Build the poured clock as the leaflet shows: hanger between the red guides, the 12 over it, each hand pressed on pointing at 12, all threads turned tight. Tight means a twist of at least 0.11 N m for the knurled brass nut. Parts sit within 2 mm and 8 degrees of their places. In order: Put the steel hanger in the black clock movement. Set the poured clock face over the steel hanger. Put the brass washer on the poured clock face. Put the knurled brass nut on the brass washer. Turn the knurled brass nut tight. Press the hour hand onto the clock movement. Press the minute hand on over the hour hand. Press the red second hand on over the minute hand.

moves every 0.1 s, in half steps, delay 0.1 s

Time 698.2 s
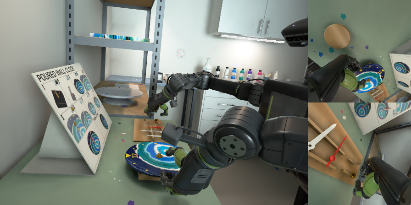C513 R514575493517585550402512513019t517524606i517570608m506544574r490540566l479539560e573530529 L516560362468525591509405529036t515477624i521428625m504426626r488424622l473420610e599518286

R502522499502498501500e500502500
R502522499502498501500
R502518501
R502514499
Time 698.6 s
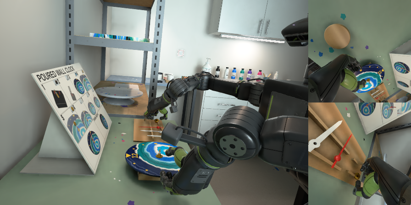C513 R514580493516584552401511512019t517524606i517570608m506544574r490540566l479539560e572531529 L516560362468525591509405529036t515477624i521428625m504426626r488424622l473420610e599518286

R502508499
hold
hold
R501498502
hold
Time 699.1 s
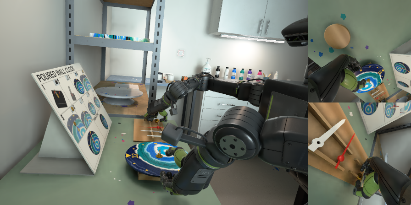C513 R514581493516584552401511512019t517524606i517570608m506544574r490540566l479539560e572531529 L516560362468525591509405529036t515477624i521428625m504426626r488424622l473420610e599518286

Rt500505500i500495500
hold
Ri500495500
Ri501495500
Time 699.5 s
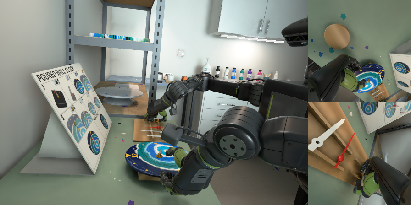C513 R514581493516584552401511512012t517528606i517565608m506544574r490540566l479539560e572531529 L516560362468525591509405529036t515477624i521428625m504426626r488424622l473420610e599518286

Ri501495500
Rt501502500i501495500
Rt501503500i500499500
Rt500501499i500498499
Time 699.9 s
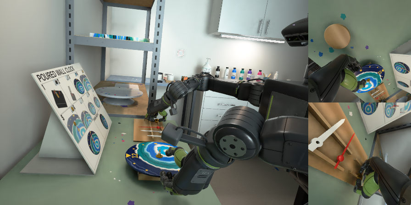C513 R514581493516584552401511512008t518529607i518561608m506544574r490540566l479539560e572531529 L516560362468525591509405529036t515477624i521428625m504426626r488424622l473420610e599518286

Rt500503498i501495497m500500497r500500498l500501498
Rt500506497i501492496r500500497l501500497
Rm500500497r500500497l501500497
Rm500500497r500500497l501500497
